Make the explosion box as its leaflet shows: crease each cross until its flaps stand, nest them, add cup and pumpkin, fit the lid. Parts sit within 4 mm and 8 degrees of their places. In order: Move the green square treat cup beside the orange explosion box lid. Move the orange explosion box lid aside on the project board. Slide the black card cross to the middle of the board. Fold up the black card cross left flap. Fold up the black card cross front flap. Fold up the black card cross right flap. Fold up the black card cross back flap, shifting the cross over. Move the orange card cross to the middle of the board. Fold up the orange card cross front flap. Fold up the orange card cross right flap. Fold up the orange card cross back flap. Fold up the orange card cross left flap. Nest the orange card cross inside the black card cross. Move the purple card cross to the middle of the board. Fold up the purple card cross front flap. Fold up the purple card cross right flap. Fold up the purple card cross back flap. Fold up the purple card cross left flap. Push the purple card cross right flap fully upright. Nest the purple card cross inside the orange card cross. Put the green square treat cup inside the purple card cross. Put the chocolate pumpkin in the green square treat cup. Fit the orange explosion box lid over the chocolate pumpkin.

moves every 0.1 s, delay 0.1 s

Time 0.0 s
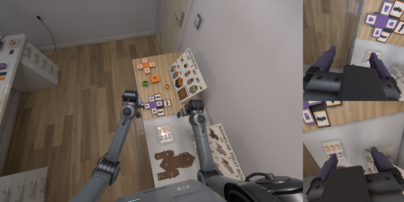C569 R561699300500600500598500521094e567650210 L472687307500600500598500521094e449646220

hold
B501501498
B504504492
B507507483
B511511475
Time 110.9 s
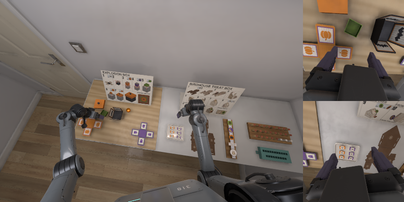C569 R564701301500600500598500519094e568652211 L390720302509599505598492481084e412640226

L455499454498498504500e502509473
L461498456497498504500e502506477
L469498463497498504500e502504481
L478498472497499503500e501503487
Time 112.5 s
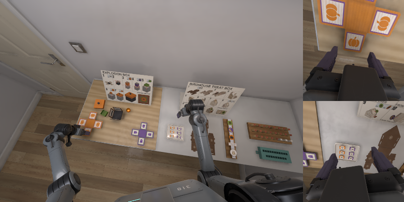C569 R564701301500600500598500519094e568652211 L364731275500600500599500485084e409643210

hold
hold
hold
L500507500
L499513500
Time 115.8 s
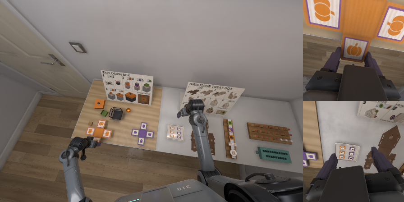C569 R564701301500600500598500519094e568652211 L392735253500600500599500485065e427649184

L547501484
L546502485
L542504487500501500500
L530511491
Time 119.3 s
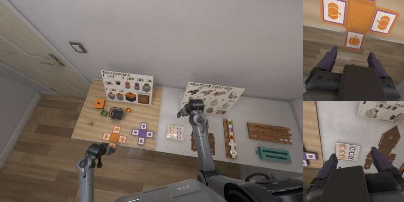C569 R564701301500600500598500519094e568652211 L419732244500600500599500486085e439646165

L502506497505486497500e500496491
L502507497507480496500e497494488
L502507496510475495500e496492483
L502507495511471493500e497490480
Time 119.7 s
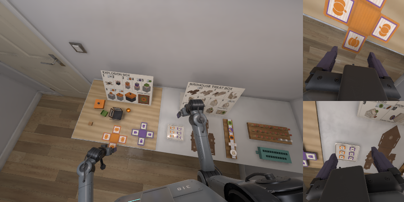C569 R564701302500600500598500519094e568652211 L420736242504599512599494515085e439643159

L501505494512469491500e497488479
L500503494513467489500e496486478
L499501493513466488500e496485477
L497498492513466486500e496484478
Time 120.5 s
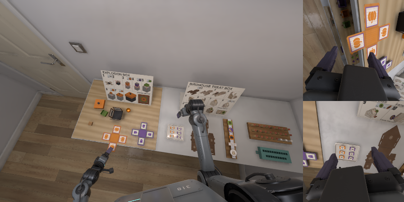C569 R564701301500600500598500519094e568652211 L419734236510584553537447576085e435631142

L497491494508483488500e497489489
L498493495506488491500e498492492
L498495497504492494500e499495495
L499498498502496497500e499498497
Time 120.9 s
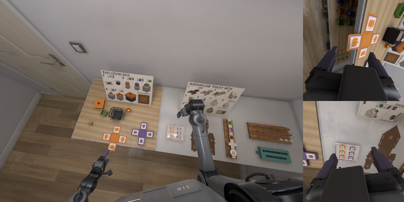C569 R564701301500600500598500519094e568652211 L418731233510577563513436576085e434627138

hold
hold
hold
hold
L500507501505500499460
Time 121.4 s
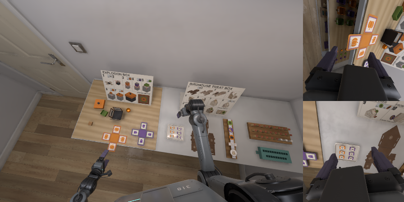C569 R564701301500600500598500519094e568652211 L417730233510577563512436576085e434627138

L501516501511500498460
L502526500516501498460
L501531502520501497460
L501527508518500498460
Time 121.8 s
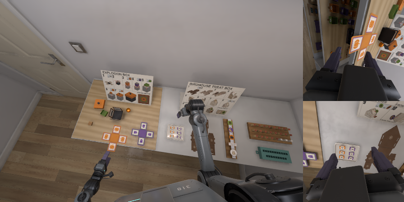C569 R564701301500600500598500519094e568652211 L418739234513563576510423562058e434631142

L501519514512499499472
L502511516506500499500
L502504515
L501501509500500500500
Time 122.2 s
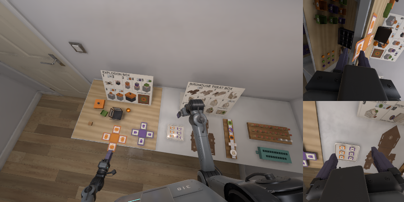C569 R564700302500600500598500519094e568652211 L419746240514550586508413549024e431640156

hold
hold
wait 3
L500500500500500500478
hold
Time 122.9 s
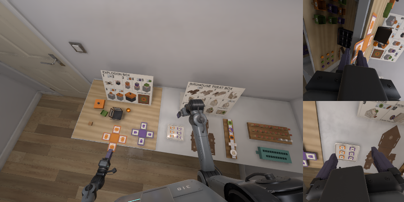C569 R564701301500600500598500519094e568652211 L419746241514550586508413549023e431640157

hold
hold
hold
hold
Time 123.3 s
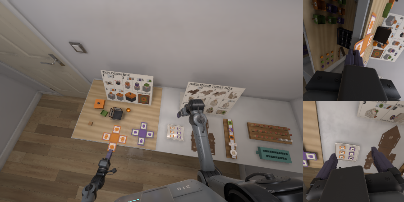C569 R564701301500600500598500519094e568652211 L419746241514549586508413548005e431640157

hold
hold
L501494501495500500506
L501486502491500501500
L501482504489500501500
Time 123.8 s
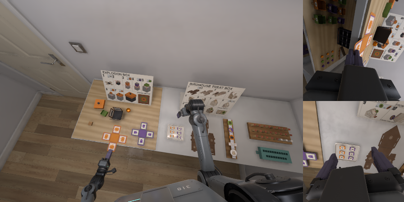C569 R563701301500600500598500519094e568652211 L419743241513552584508415551004e432639155

L502482507489500501506
L502484509487500502506
L501485511484500503500
L501487511479500503500
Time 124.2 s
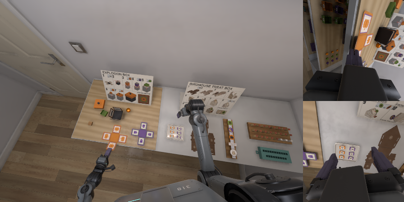C569 R564701301500600500598500519094e568652211 L420735245511570571511428569001e435634147

L502490511475500503490
L502492512474500504500
L502493513473500504500
L502495513473500504500
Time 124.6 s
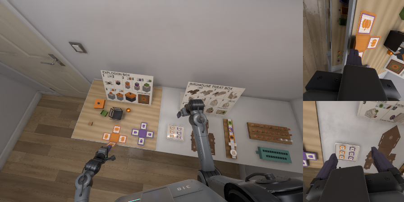C569 R564701301500600500598500519094e568652211 L420732249507589544514455588000e433636149

L502497513473500504500
L502499513472500504500
L502500514472500504500
L502501515473501504500
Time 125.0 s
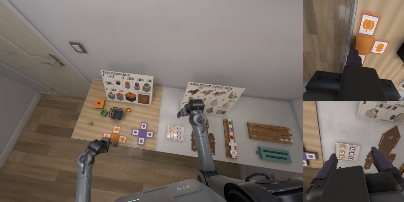C569 R564701301500600500598500519094e568652211 L421730255500600505515495599000e432646168

L503503515473501504500
L503504515474500503500
L504506515478500502500
L504510516487500502500
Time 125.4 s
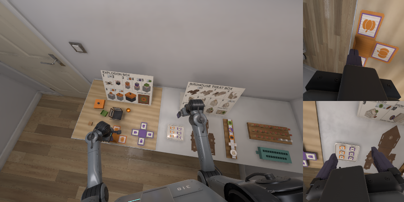C569 R564701302500600500598500519094e568652211 L422731262494594467515534593000e439652197

L504514518
L504518517
L504521515
L503522511
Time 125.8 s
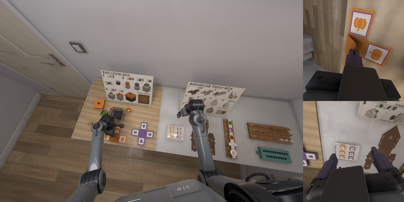C569 R563701302500600500598500519094e568652211 L423736269493591459514542590004e435650212

L503521508502500499497
L502514503
L502507500502500499497
L501503499501500500506
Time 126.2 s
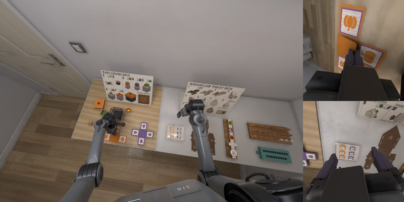C569 R563701302500600500598500519094e568652211 L424742272493591459514542590007e432648220

hold
hold
L501502500501500499500
hold
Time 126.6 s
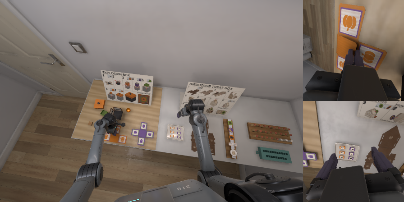C569 R563701301500600500598500519094e568652211 L424743272493591459514541590007e431648219

hold
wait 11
L500500499
hold
hold
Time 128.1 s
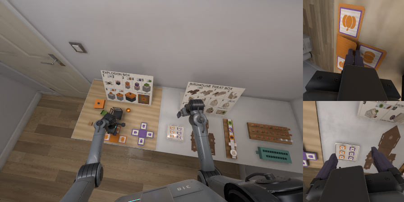C569 R564701301500600500598500519094e568652211 L424743272493591460515541590007e431648219

hold
L500501500
hold
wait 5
L501493499503500500500
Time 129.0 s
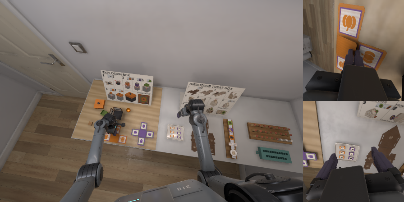C569 R564701301500600500598500519094e568652211 L424743272493591459514541590007e431648219

L500484497506500499500
L499481493508500498500
L498481489508500499506
L498482485508500499506e509504466
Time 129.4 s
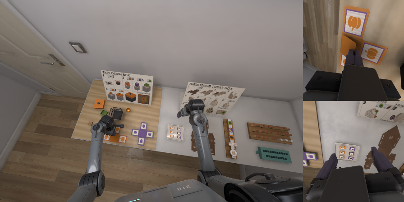C569 R564701301500600500598500519094e568652211 L424735269495595470515531594004e435651206

L497485482509500499506
L496488480509500498506
L496491479511500498506
L497495480516500498506
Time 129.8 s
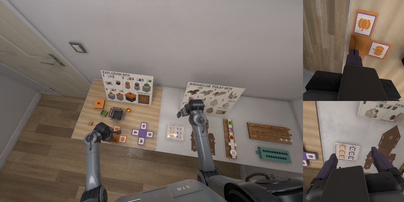C569 R564701301500600500598500519094e568652211 L423730262497598482516519597001e438652195

L496498481522500497490
L497501481525500496500
L496502482524502496500e469472439
L493502490516513497500e469479468
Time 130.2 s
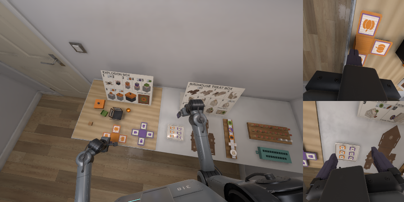C569 R563701301500600500598500519094e568652211 L421729253503598518516482597000e428643163

L489500499507525499500
L487500506502531499500
L487500506500533500500
L488500507499533500500
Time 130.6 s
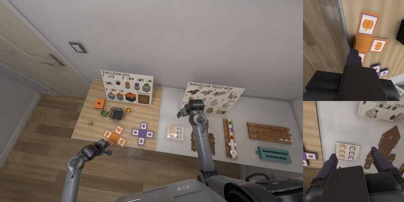C569 R563701301500600500598500519094e568652211 L416729254513597520555476580000e414640167

L489500509499532500500
L490500511500532500500
L491500512500532500500
L493500513500532500500
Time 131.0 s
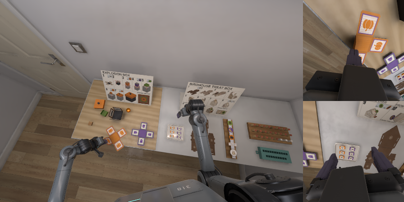C569 R564701301500600500598500519094e568652211 L412729258520597513583476550000e405639176

L495500514500532500500
L497500513499531500500
L498500512499529500500
L500500510500523500500
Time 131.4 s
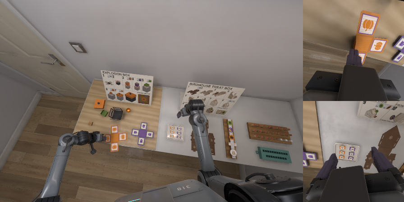C569 R564701301500600500598500519094e568652211 L410729264524597501597476505000e398637192

L501500507500516500500
L500501503500509500500
L500501501
hold
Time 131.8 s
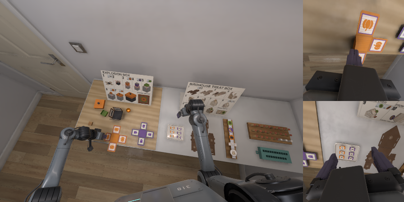C569 R564701301500600500598500519094e568652211 L410729266524597496596476485000e396636200

hold
L501500500500500500522
hold
hold
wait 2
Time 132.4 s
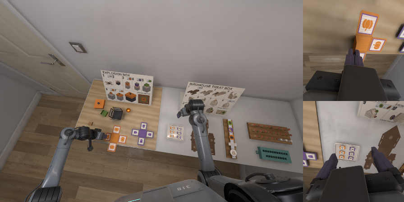C569 R564701301500600500598500519094e568652211 L410729266524597496596476485020e396636200

hold
L500496500
L500487500500499500500
L501484495500492499500e489491488
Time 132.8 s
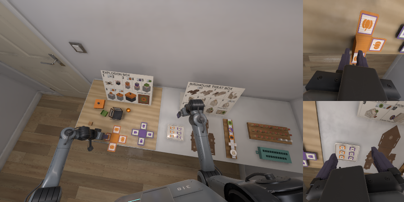C569 R564701301500600500598500519094e568652211 L410729266524597496596476485022e396636200

L504488487501481498500e490491471
L507495481503471497500
L510501478503465496500
L509503477503463495500
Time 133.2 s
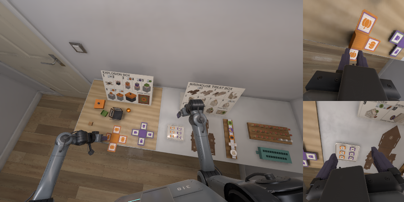C569 R564701301500600500598500519094e568652211 L413724260526596507595473516022e395633183

L508503477504462495500
L507503476504462496500
L507503476503463496500
L506503477504463496500
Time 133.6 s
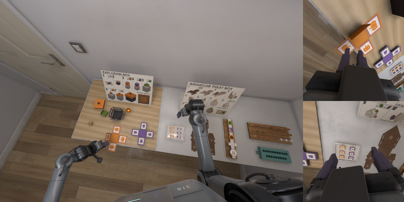C569 R564701301500600500598500519094e568652211 L416725250523594526569465564022e407632159

L506504476504462496500
L506511476509466494500
L504522479518472492500
L501530483525482493500
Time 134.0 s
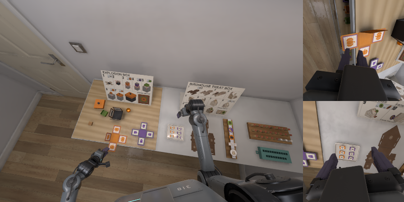C569 R564701301500600500598500519094e568652211 L418727241513590542529456585022e423630145

L501533488529492495500
L500532494530498496500
L501527502525500497500
L501519510518500498500
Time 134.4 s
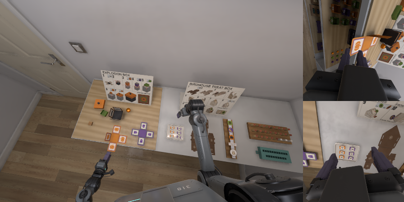C569 R564701301500600500598500519094e568652211 L418741235512564576509423563022e433634146

L502510515509500499500
L502504515
L502501509
L501500504500500500500
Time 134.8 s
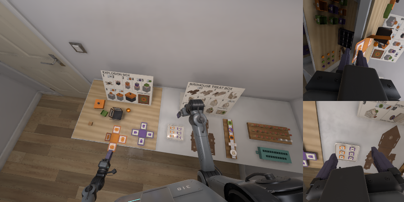C569 R564701301500600500598500519094e568652211 L419747241513550585508414550022e431640157

hold
hold
L500499500500501499478
L500499499
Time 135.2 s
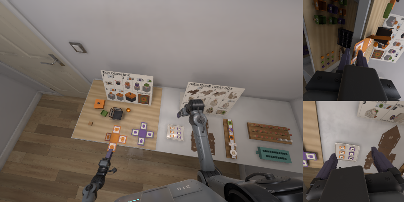C569 R564701301500600500598500519094e568652211 L419747241514550585507414550022e431640157

hold
hold
hold
hold
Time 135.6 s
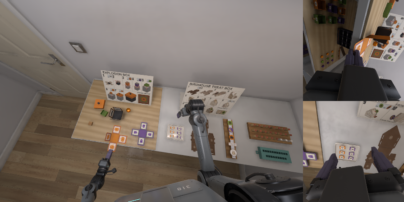C569 R563701301500600500598500519094e568652211 L419746241514549586508413549005e431640157

hold
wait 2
L501494501495500501506
L501486502492500501500
L501483504490500501500
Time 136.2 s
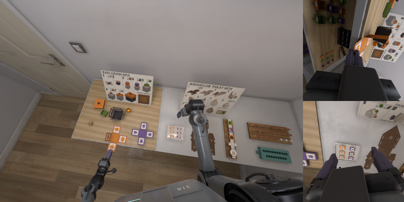C569 R563701301500600500598500519094e568652211 L419743241513554583508416553003e433638153

L502482507489500501506
L502483509487500502506
L501485511484500502500
L501488511480500503506
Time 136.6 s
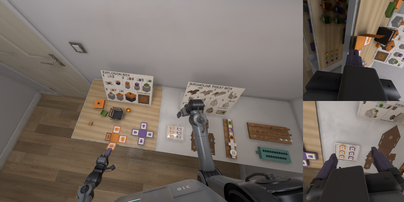C569 R564701301500600500598500519094e568652211 L420736244512567573510426566002e435635147

L502490511476500504500
L502492512473500504490
L502493513473500504500
L502495513473500504500
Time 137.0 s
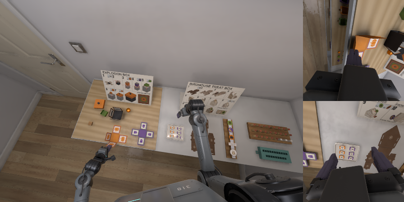C569 R564701301500600500598500519094e568652211 L420732250507589544514455588000e433636149

L502497513473500504500
L501498514472500504500
L501499515472500504500
L502501515473500504500
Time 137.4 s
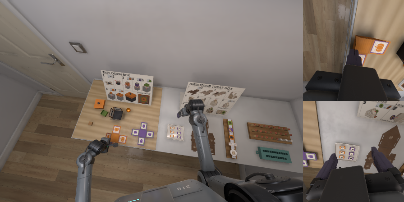C569 R563701301500600500598500519094e568652211 L421730255501600505515495599000e432646168

L503503515473500503500
L504504514474500503500
L504505515477500503500
L504509516486501502500
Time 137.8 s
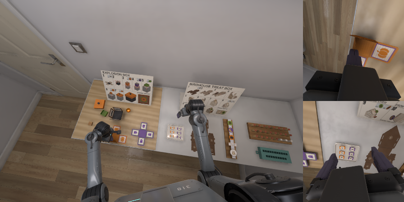C569 R564701302500600500598500519094e568652211 L422731261495594467514533593000e439652197

L504513519
L504518517
L504521515
L503523511
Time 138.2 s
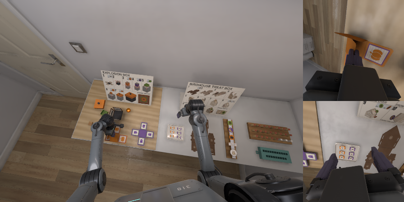C569 R563701302500600500598500519094e568652211 L423737270493591458514542590005e434649215

L502522507502500499497
L501514502502500499497
L501507499
hold
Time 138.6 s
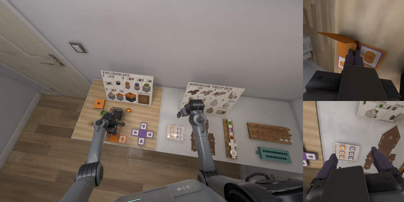C569 R564701302500600500598500519094e568652211 L424742272494591459514542590007e431648220

L501503498501500500506
L501503498
hold
hold
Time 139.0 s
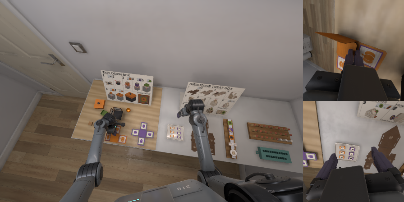C569 R563701302500600500598500519094e568652211 L424743272494591459514541590007e431648220

hold
hold
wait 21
L500499500501500500500
L500493499504500499500
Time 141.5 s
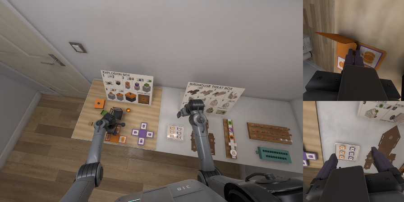C569 R564701301500600500598500519094e568652211 L424743272494591459514541590007e431648219

L500486497506500499500
L500482493507500499500
L499481489508500499506e509506468
L497482485509500498506
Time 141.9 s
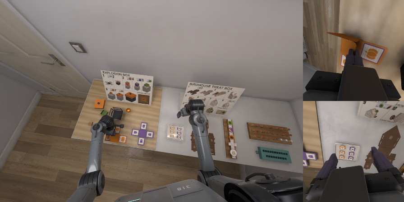C569 R564701302500600500598500519094e568652211 L424736270495595468515532593005e434650211

L496484482509500498506
L497488480509499499506
L497491480511499499506
L496495480517500498506
